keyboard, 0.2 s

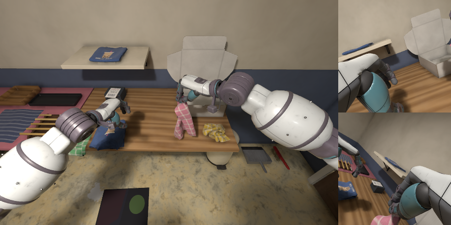R 51 413 533, -34 88 35, -63 -48 61, 0, tips 22 51 154, 30 63 155, 6 60 154. L -202 498 496, 26 90 35, 1 36 -93, 50, tips 21 -23 153, 30 -93 155, 6 -93 155. Base. Head 0 43. Camera 1503, 0 68 73, 100 0 0

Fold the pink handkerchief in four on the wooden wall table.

R> a7 r19 s2 e6 j4 L> x1
